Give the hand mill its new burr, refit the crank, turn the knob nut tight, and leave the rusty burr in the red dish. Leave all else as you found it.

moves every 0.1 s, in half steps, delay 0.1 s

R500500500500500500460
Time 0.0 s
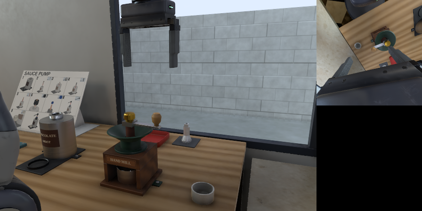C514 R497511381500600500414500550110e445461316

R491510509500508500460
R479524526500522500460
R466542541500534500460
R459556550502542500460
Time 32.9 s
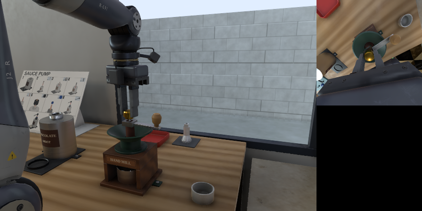C514 R482544399500600500578500437028e449462325

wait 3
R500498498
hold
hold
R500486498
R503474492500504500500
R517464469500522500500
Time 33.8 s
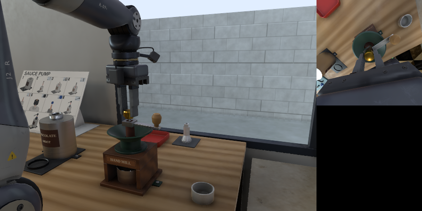C514 R482543399500600500577500437028e448462325

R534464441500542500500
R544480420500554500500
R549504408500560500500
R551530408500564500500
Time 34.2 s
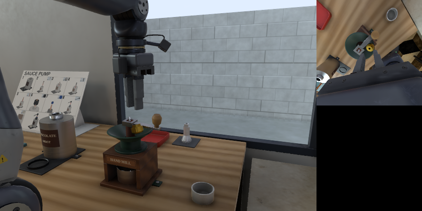C514 R488537388500600500557500418022e445461317

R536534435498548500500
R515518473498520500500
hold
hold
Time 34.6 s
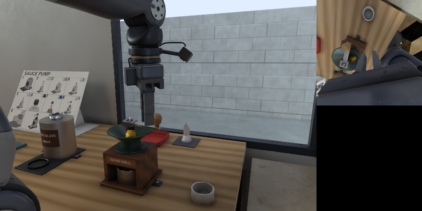C514 R495542375499600500527500404019e442461313

R485492527500520500525
R469486557500542500500
R457486578500556500500
R452490588500564500500
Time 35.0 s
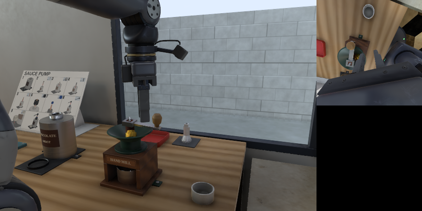C514 R492540381500600500512500401034e444461315

R456508580500562500500
R466530565502554502500
R483548537502532502500
R495554510502510500474
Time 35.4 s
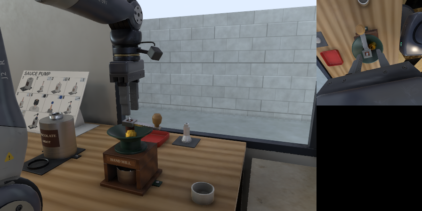C514 R483542398500600500468500405044e448461324

R500536498
hold
hold
hold
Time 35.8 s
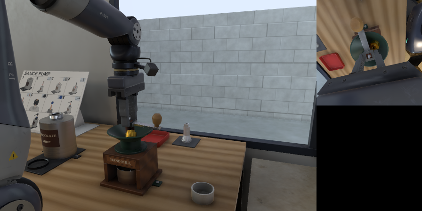C514 R482550399500600500463500407030e449462327

hold
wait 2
R500490498
R500478498
R500466500
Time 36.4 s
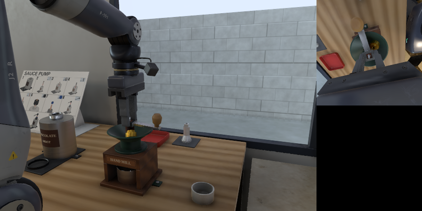C514 R482549399500600500463500407029e449462326

R496458500500502500500
R472446499498506500500
R442440501498510500500
R418450500498512500500
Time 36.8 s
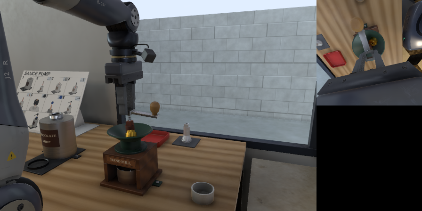C514 R479540399500600500461500408029e448461323

R405468501500512500500
R401498501500514500500
R403526501500514500500
R419556503498514500500
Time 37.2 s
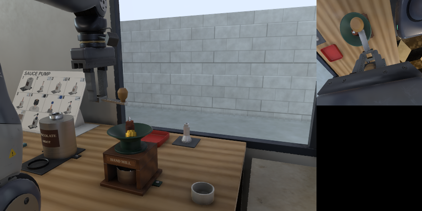C514 R460533400501600500453500412029e445461318

R432580502498514500500
R450594499500512500500
R464598499500512500500
R476602500500514500500
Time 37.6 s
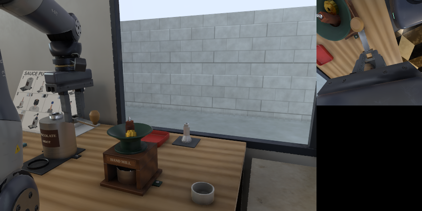C514 R444549400502600498444500417029e444461321

R482604500500514500500
R488604499500514500500
R494602499500512500500
R498588500500510498500
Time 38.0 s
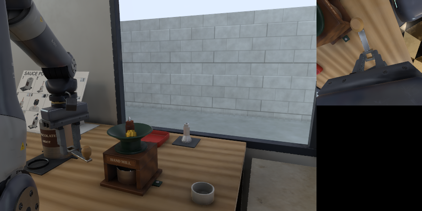C514 R440572400503600498435500424029e443463334

R498570498500510498500
R500550498
R502530498
R502510498
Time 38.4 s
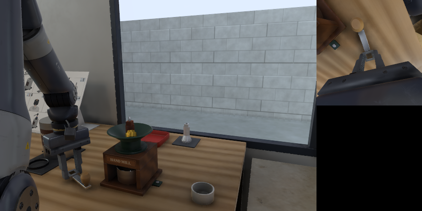C514 R439589400503600497431500428029e442466346

R500502498
hold
hold
R500498498
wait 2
R502498500
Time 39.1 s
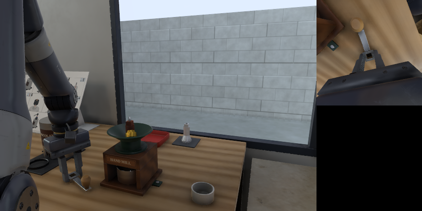C514 R439590400503600497431500428029e442467347

R502500500500500500513
hold
hold
hold
R500492498500500500496
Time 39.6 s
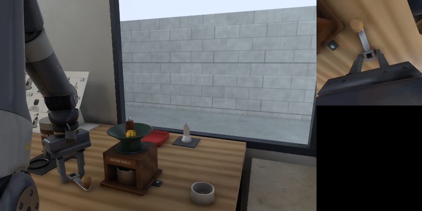C514 R439590400503600497431500428042e442467347

R500478498
R502456498506504503500
R506426501518514504500
R510404501528520507500
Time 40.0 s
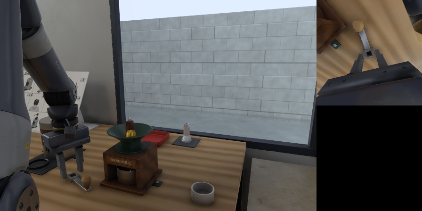C514 R439585400503600499430501429038e442465342

R518396500531522509500
R531400495531524511500
R543404492531524513500
R555414487531524513500
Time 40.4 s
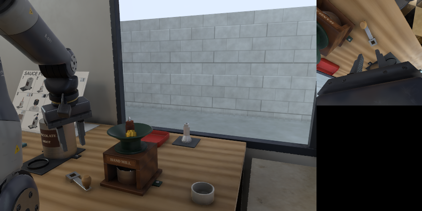C514 R443563400498598521418511443038e444461316

R568424484531522515500
R580436479529522515500
R591452476529522517500
R595470475528520519500
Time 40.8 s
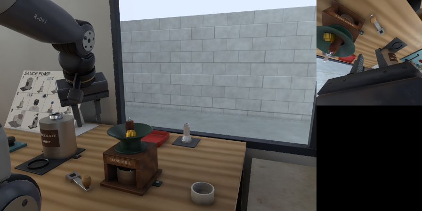C514 R458546397492589544409511461038e438463296

R597488475528520519500
R591506476526518519500
R570524482523516516500
R545530490517512512500
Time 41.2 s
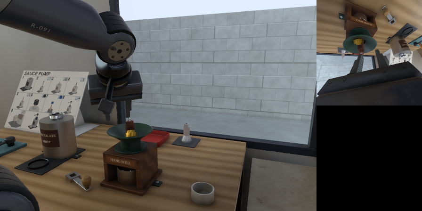C514 R478542392488576563403504476038e429463301

R518518496
R506506497
hold
hold
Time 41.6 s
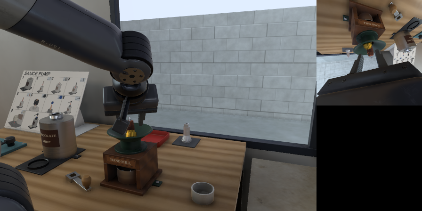C514 R484546390487571570402500482038e432462307

hold
hold
R500502502
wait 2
R500500500
hold
R500502500500500500497
R499518510
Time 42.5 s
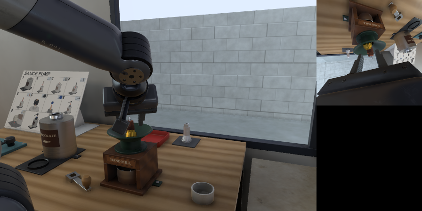C514 R483547391487571570402500482038e432462307

R496540524
R496542526500500502500
R498530518
R499516508
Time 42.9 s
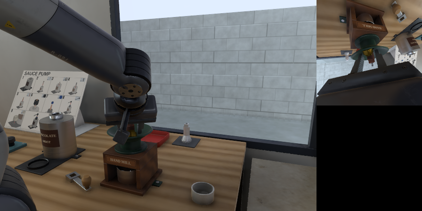C514 R483554395487571569402500482035e438461310

hold
hold
R502500498500500500480
hold
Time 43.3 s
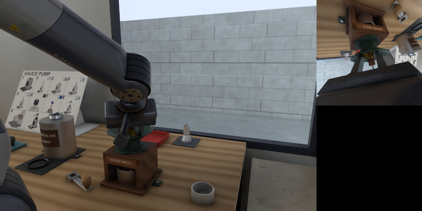C514 R482555396487571569402500482035e440461312

R500498500
hold
hold
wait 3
R502498502
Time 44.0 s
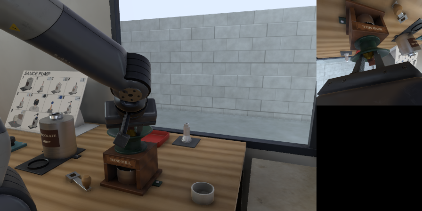C514 R482555395487571569402499482028e440461312

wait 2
R502482498
R505462494500500498500
R513446491491496493500
R526438496481490486500
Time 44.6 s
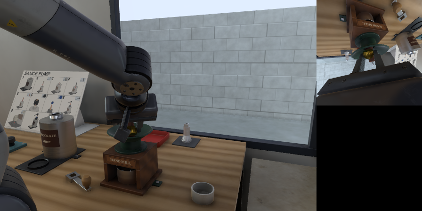C514 R483551395487571569402500482028e437461310

R545450518473488483500
R558474542471488483500
R565506558472486481500
R565530562470484481500
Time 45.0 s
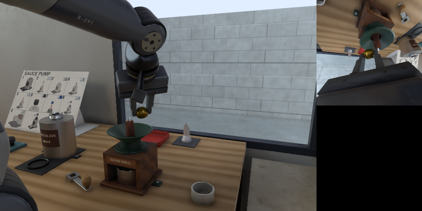C514 R492541399491583554404507473028e441461312

R561546562469484483500
R557554560469484483500
R551562557469484485500
R545566552469484485500
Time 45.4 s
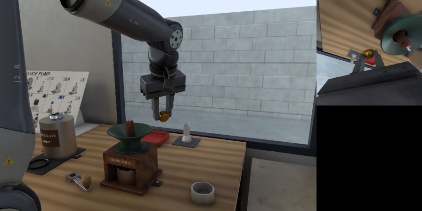C514 R505550412497595532410512458028e458464332

R544572548469482487500
R540576544469482489500
R535582537469482489500
R527584529469482489500
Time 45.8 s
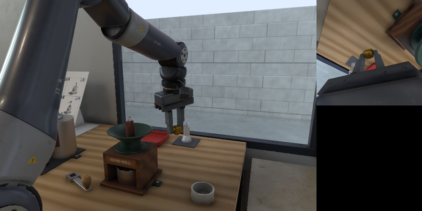C514 R515566424504600509417508444028e470473354

R519572516475486492500
R509556507480490494500
R504528500490494497500
R500508498
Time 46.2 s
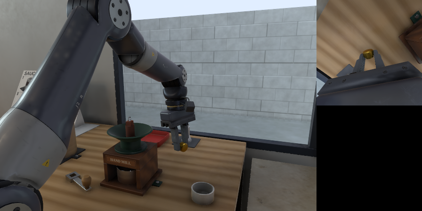C514 R519582428510599489424501435028e476485369

R500498498500500500500
hold
hold
hold
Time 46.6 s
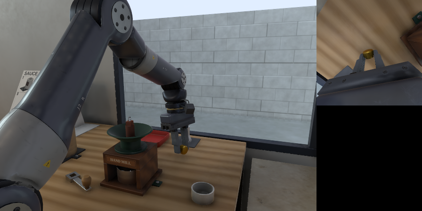C514 R519584428511599488425500434028e476486370

hold
R498498496
hold
R500496496
hold
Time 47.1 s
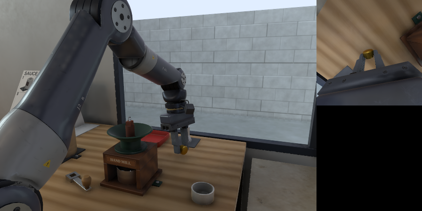C514 R519584428511599488425500434028e476486370

hold
hold
R498512498
R498524498
R500524498
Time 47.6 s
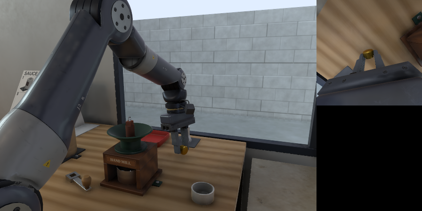C514 R519584428511599488425500434028e476486370

R500516498
R498508498
R498502498
hold
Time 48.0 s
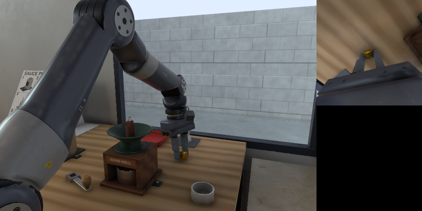C514 R519589428511599488425500434028e477488371

hold
hold
R500500498
hold
R500502498
R500498498
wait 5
R500498498500500500514
hold
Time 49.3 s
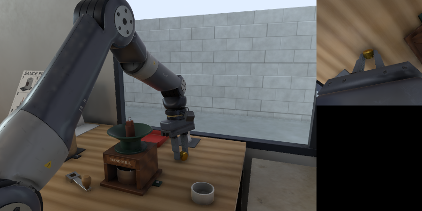C514 R519589428511599488425500434028e477488371

hold
hold
R498496498509500507500
R498492498526500523500
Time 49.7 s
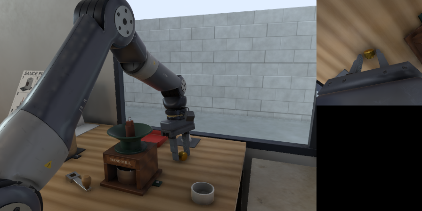C514 R519589428511599488425500434042e477488371

R500490498541498534500
R502488498545498538500
R500490496545500538500
R502492496547500538500
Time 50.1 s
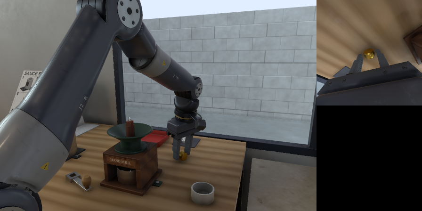C514 R519587428488599513425500434042e482484363

R502494496546500540500
R502496496544500540500
R502496496537500532500
R502496498521500514500
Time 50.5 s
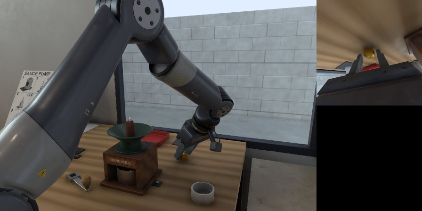C514 R519586427461581544425499434042e492487357

hold
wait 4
R498500498
hold
hold
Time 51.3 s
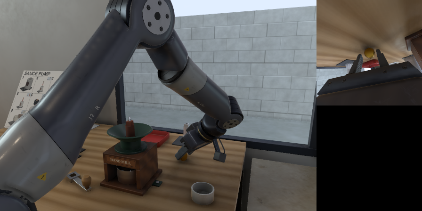C514 R520586427456574551425501434042e495488356

R496506500498500502500
R492512499498500502473
hold
R498502498
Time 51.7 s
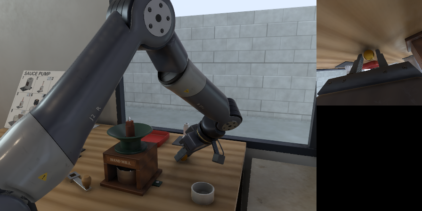C514 R519588427455574550425499434035e495489357

hold
hold
hold
R498494500
R498488500496500496500
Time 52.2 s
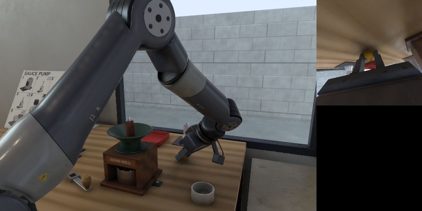C514 R519588427455574550425499434028e495489357

R500486498482500482500
R502490496465500469500
R503490494457500464500
R502490496455500462500
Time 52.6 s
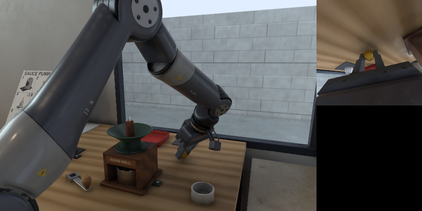C514 R519586427468588535425500434028e490485358

R504490498456500460500
R502494498456500460500
R500496500454500460500
R500500500453500462500
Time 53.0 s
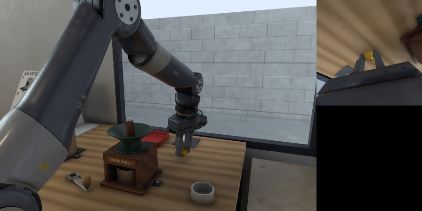C514 R520585426497600504425500434028e480483363

R500504500455500462500
R500504498456500460500
R502504496454500460500
R502504496455500462500
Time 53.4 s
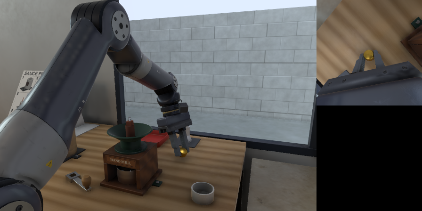C514 R520585427526592471425500434028e474490375

R502504496455500462500
R500504496457500462500
R500502498474500475500
hold
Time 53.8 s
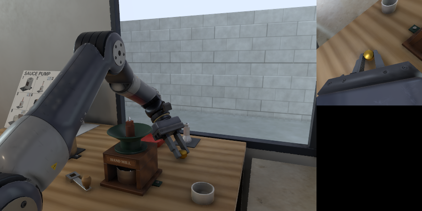C514 R520587426548568445425500434028e469503388

hold
hold
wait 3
R502498496
hold
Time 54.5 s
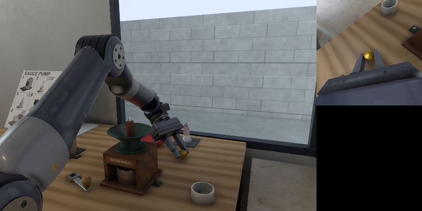C514 R520587426549567444425500434028e469504389

hold
hold
R500500498
R500504498
R500508498
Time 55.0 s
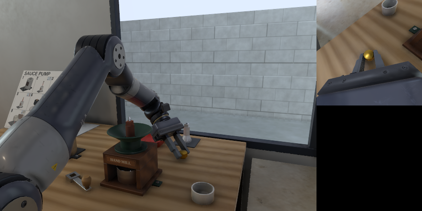C514 R521587426549567444425500434028e469504389

R500510498
R500508498
R500508498
R500506498
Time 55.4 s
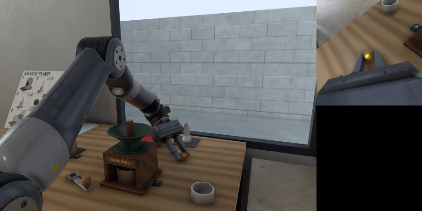C514 R521589426549567444425500434028e469505390

R500498498
hold
hold
hold
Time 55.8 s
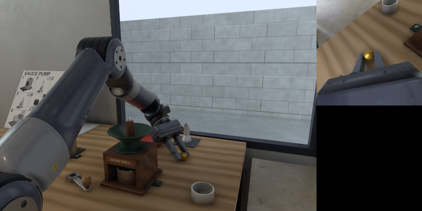C514 R521589426549567444425500434028e469505390

hold
hold
R500498498500500500514
hold
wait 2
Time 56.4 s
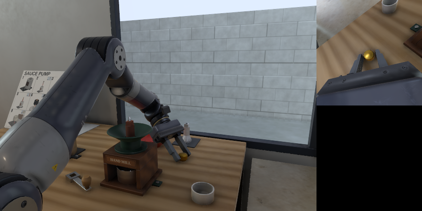C514 R521589426549567444425500434042e469505390

R500492498
R500476498
R496456496504500504500
R487430491513500511500
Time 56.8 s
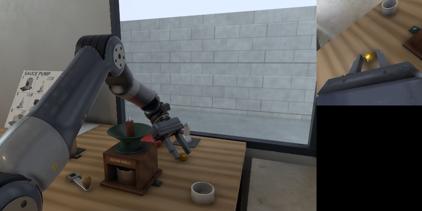C514 R521585426549567445425500434042e469504389

R475414484520500518500
R464412475524500522500
R457418470524500522500
R451420465524500522500
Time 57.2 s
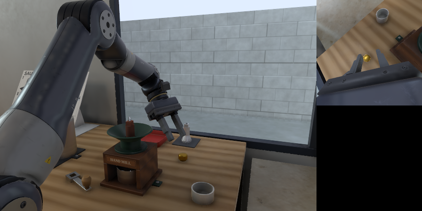C514 R514568422539581456425499434042e466489377

R445424463524500522500
R442426458524500522500
R440430456524500522500
R438434454524500522500
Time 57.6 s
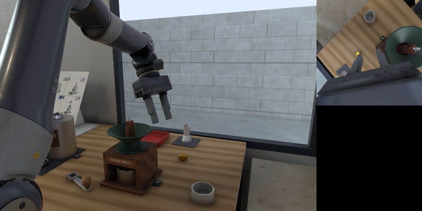C514 R502551414524593472426500433042e460473357

R434440452524500522500
R430450449524500522500
R434472454522500522500
R447508463520500520500
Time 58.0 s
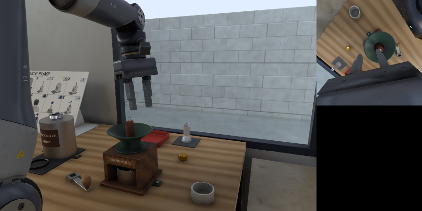C514 R488540404509599490426500433042e452464335

R466542477515500515500
R485564489507500507500
R496566498
R502550500
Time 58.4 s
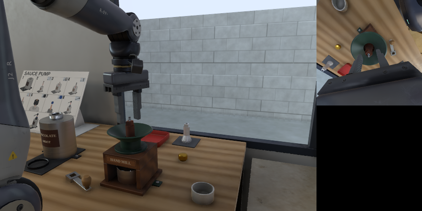C514 R482550399500600499426500433042e449462326

R502532498
R500514498
hold
hold
